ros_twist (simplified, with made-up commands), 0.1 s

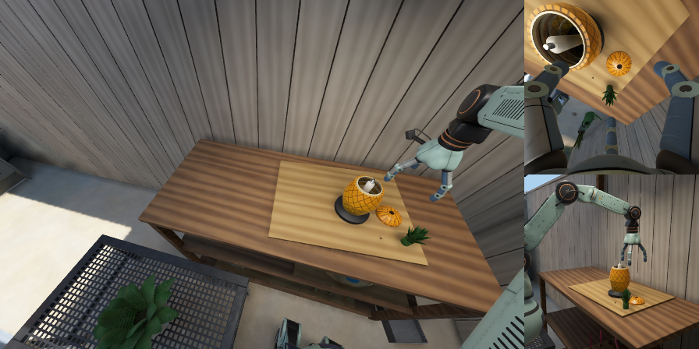R 547 -78 239, 4 0 -100, 28 -96 1, 130, tips 0 -73 146, 63 36 147, -63 36 147. Base. Camera 44 238 672, 61 24 -76, 37 -93 0

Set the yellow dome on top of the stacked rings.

twist: {linear: {x: 0.017, y: -0.078, z: -0.131}, angular: {x: 0.07, y: 0.08, z: -1.82}}
gripper: {position: 0.130}
thumb: {thumb_x: 0.000, thumb_y: 0.000, thumb_z: 0.000}
index: {index_x: 0.000, index_y: 0.000, index_z: 0.000}
middle: {middle_x: 0.000, middle_y: 0.000, middle_z: 0.000}
cmd_vel: {linear: {x: 0.000, y: 0.000}, angular: {z: 0.00}}
